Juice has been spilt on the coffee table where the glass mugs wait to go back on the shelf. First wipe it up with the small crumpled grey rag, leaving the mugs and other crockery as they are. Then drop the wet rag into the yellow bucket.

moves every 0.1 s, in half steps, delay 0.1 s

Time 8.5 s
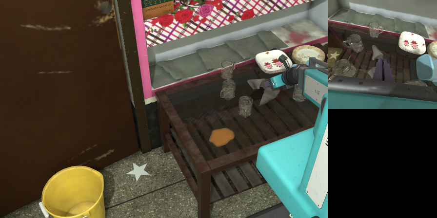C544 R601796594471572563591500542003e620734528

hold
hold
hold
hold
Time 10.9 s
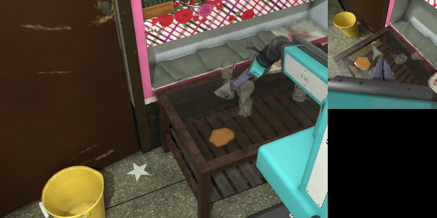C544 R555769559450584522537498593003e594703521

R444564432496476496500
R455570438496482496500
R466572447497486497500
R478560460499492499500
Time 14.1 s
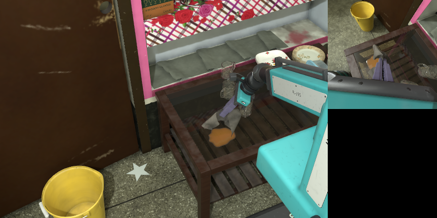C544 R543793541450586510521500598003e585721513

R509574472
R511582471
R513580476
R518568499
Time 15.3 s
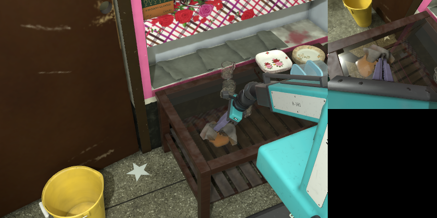C544 R535817545450586511521500598003e577742518

R455502444
R476502434
R496502429
R521502435
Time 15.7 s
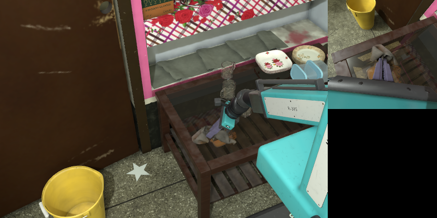C544 R529817533450586511521499598003e573742507

R542502446
R559502466
R565502487
R568502510
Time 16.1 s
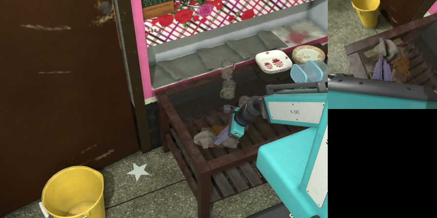C544 R538817526449585511521500598003e579741500

R564502527
R556502541
R545502553
R527502563
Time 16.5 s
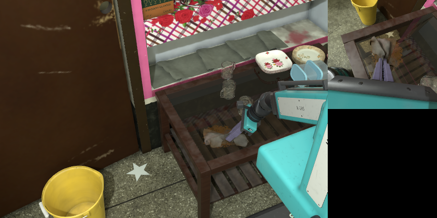C544 R551817532449585511521500598003e590741505

R507502568
R483502563
R463502554
R444502537
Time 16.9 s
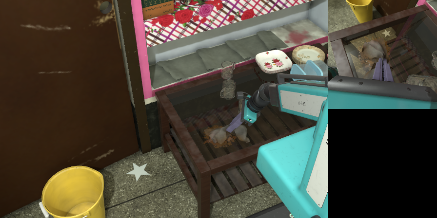C544 R551817545450586510521500598003e591742517

R435502515
R431502494
R433502476
R440502458
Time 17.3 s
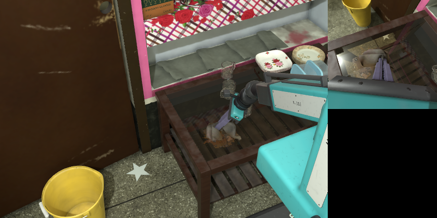C544 R536817547450586511521500598003e578742520

R450502445
R466502436
R483502430
R510502432
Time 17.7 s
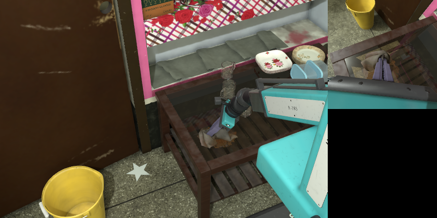C544 R529817535450586512521499598003e572742508

R531502440
R550502457
R563502476
R568502499
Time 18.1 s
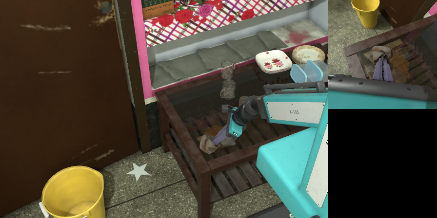C544 R538817526449585511521500598003e581741500

R568502516
R560502534
R551502545
R537502548
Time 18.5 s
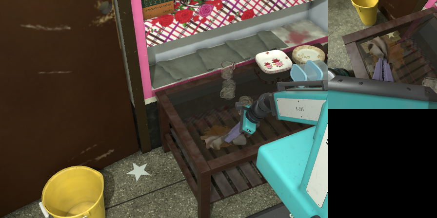C544 R550817531449585511521500598003e589741503

R524502543
R512502527
hold
hold
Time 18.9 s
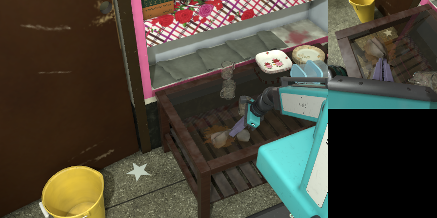C544 R554817538449586510521500598003e593741511

hold
R505502517
R508502537
R497502552
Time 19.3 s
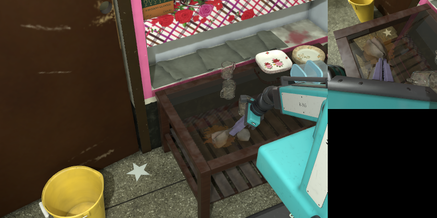C544 R555817540450586511521500598003e594742512

R480502558
R456502547
R439502528
R428502511
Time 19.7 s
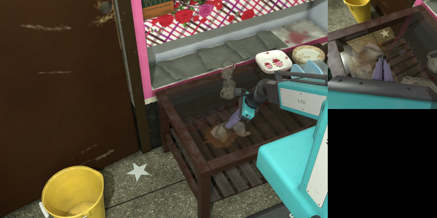C544 R548817551450586510521500598003e587742523

R424502498
R425502486
R428502474
R437502460
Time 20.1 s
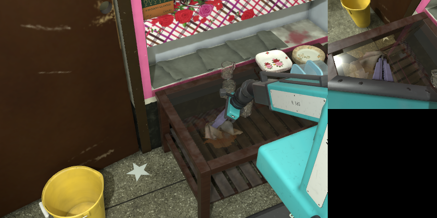C544 R532817549450586511521500598003e574743522

R446502449
R459502437
R472502430
R490502426
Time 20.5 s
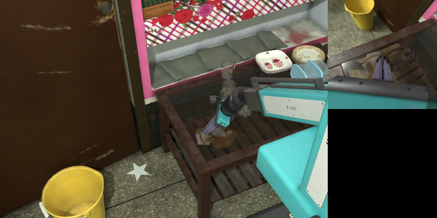C544 R524817537450586511521499598003e568742511

R507502427
R528502431
R544502442
R559502458
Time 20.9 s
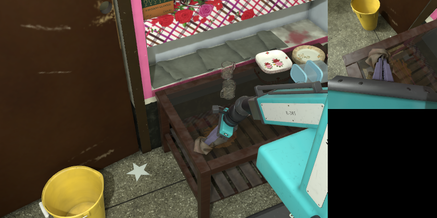C544 R527817525450586511521499598003e570741501

R567502475
R572502492
R572502506
R569502520
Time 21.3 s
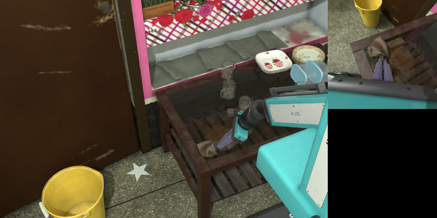C544 R541817521449585511521500598003e582740496

R564502533
R558502544
R550502552
R530502557
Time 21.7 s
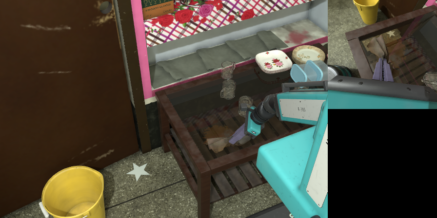C544 R554817528449585511521500598003e593741501

R506502555
R469502535
R442502511
R427500495
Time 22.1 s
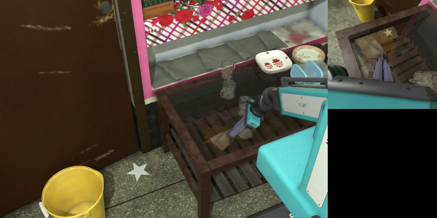C544 R551817537450586511521500598003e590741511

R424498493
R421492501
R418482509
R412468521
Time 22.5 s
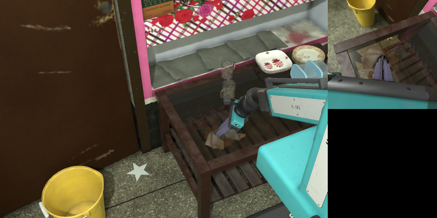C544 R536816537450586511521500598003e580741510

R406460526
R402454527
R400452523
R399452516
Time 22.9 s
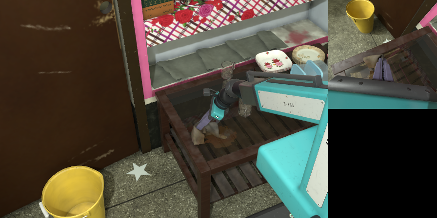C544 R514806543450586511521500598003e559733517

R398454509
R398454503500498503500
R398452500
R400452499501498501500
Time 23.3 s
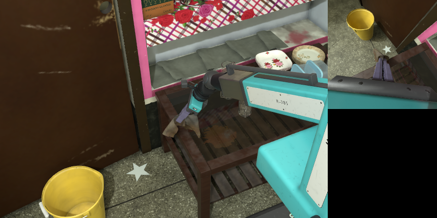C544 R495797544450586510520500598003e545727518

R400452499
R404454501
R411458499499498501500
R429468498
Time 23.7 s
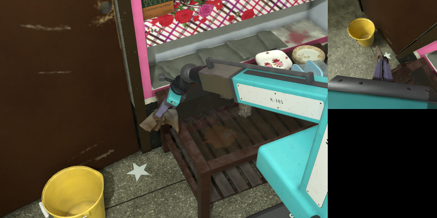C544 R474788544450586510520500598003e526719519

R450476500
R476488501
hold
hold
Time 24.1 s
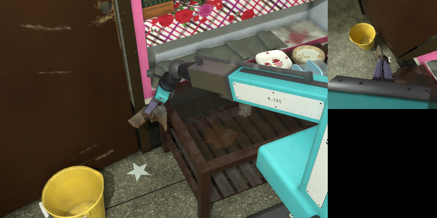C544 R465783544450586510519500598003e516715520

R500500500
hold
hold
hold
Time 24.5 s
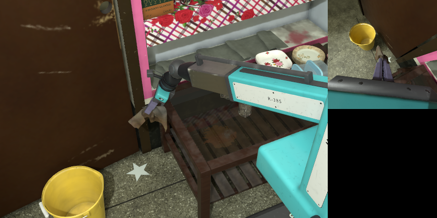C544 R465783544450586510519500598003e517715520

hold
hold
hold
hold
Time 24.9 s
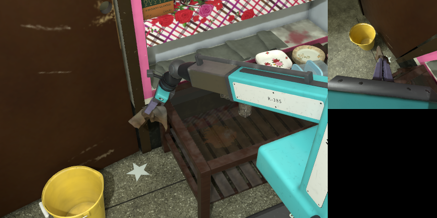C544 R465783544450586510519500598003e517715520

hold
hold
hold
hold
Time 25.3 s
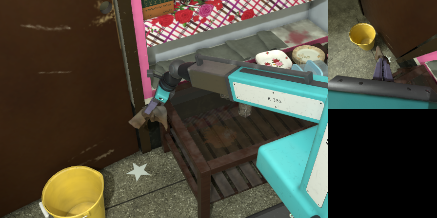C544 R465783544450586510519500598003e517715520

hold
hold
hold
hold
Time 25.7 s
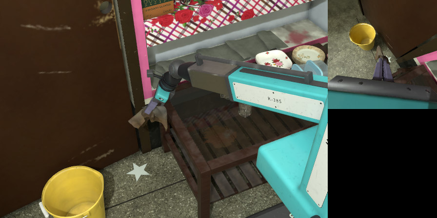C544 R465783544450586510519500598003e517715520

hold
hold
hold
hold
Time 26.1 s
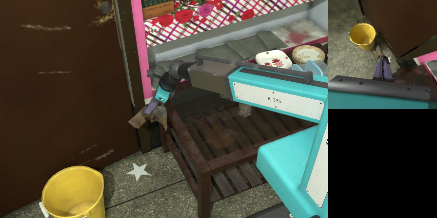C544 R465783544450586510519500598003e517715520

hold
hold
hold
hold
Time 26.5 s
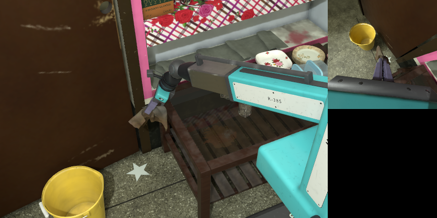C544 R465783544450586510519500598003e517715520

hold
hold
hold
hold
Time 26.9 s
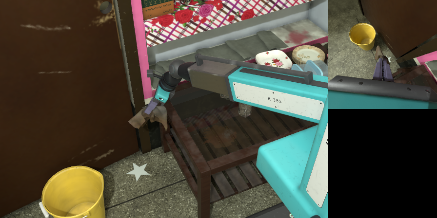C544 R465783544450586510519500598003e517715520

hold
R482498495501498501500
R459498492503498503500
R432500487503500506500
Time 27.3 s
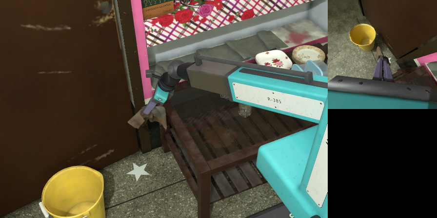C544 R462783544449585510519500598003e516715520

R413500484503500509500
R397498476503500509500
R392496473503500509500
R392498468504500510500
